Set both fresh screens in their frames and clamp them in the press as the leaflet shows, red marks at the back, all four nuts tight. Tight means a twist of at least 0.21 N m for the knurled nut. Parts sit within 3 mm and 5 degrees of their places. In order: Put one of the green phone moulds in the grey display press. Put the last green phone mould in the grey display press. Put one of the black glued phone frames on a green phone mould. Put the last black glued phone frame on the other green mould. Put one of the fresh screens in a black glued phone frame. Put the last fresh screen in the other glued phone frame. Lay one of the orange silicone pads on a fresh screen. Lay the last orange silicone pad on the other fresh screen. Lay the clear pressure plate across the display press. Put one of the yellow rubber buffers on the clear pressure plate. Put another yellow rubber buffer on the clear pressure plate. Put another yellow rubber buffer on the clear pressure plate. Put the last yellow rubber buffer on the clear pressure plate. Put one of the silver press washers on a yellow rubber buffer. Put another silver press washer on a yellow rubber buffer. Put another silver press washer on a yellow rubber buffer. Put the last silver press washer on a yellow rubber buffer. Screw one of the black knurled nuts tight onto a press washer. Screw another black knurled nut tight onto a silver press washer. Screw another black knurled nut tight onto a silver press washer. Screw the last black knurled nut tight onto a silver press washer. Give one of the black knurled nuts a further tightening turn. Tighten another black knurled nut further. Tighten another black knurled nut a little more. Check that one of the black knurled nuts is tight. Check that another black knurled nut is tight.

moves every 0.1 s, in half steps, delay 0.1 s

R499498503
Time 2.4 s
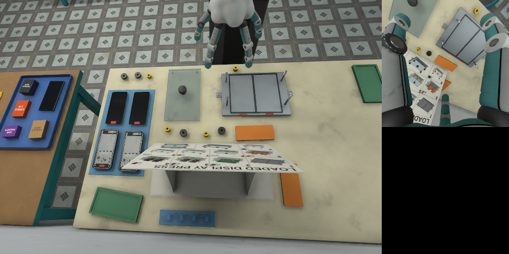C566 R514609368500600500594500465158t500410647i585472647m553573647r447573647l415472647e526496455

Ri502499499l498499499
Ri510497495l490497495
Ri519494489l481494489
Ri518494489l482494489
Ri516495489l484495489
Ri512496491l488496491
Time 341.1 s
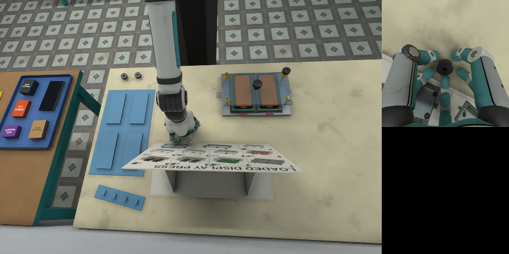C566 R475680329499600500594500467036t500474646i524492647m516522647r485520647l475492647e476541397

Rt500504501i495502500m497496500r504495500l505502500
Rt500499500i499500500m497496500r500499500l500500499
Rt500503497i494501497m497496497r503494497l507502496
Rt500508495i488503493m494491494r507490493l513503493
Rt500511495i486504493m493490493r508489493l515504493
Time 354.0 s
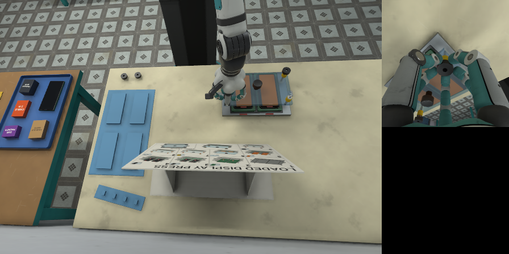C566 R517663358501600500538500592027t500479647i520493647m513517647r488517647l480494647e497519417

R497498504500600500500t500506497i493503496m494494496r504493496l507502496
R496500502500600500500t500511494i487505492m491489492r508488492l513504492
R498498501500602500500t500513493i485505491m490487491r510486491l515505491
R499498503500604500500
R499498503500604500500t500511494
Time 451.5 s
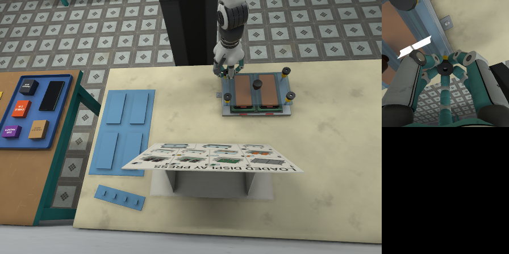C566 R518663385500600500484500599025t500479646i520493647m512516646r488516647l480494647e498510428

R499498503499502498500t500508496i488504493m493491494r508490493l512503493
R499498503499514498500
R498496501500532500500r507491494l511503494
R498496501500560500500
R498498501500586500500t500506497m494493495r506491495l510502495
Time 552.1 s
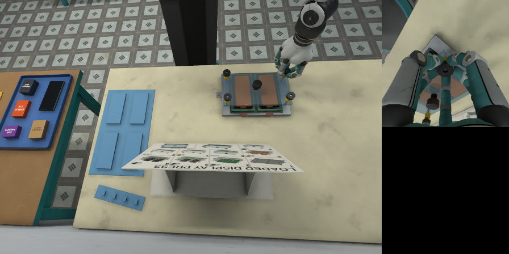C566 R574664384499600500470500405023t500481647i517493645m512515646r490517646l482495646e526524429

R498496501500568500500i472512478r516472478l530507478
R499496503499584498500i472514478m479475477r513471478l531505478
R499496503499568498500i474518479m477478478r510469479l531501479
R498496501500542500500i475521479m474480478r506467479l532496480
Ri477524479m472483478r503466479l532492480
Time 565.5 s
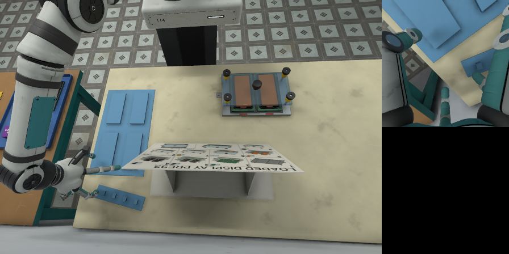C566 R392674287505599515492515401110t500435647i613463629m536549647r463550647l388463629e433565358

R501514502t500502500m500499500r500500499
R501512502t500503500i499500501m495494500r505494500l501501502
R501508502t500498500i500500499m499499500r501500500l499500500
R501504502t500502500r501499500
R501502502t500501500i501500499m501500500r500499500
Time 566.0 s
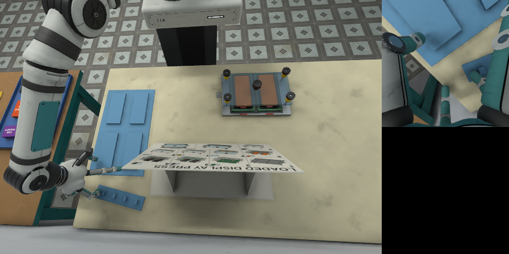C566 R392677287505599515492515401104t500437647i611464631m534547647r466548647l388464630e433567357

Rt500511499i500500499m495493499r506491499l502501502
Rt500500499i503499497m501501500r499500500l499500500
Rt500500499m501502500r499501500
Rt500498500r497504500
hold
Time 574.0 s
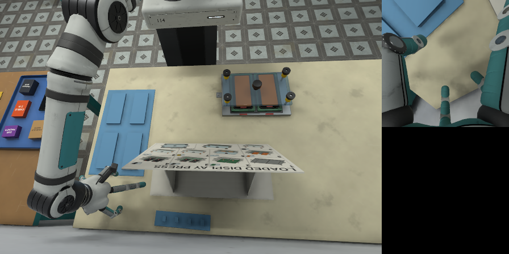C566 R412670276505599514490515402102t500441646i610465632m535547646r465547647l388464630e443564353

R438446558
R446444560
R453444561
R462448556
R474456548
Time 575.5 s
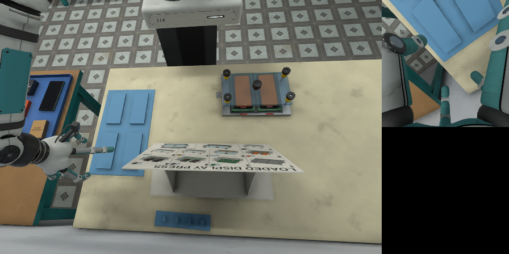C566 R395651297505599514491515402102t500441646i610465632m535547646r465547647l388464630e436540366

hold
hold
hold
hold
hold
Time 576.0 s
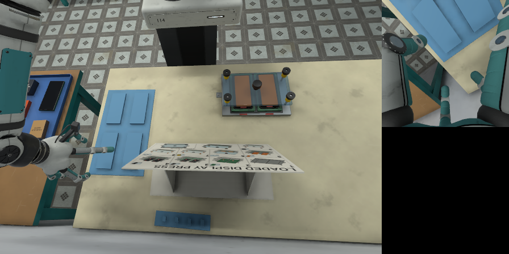C566 R395651297505599514491515402102t500441646i610465632m535547646r465547647l388464630e436540366

done
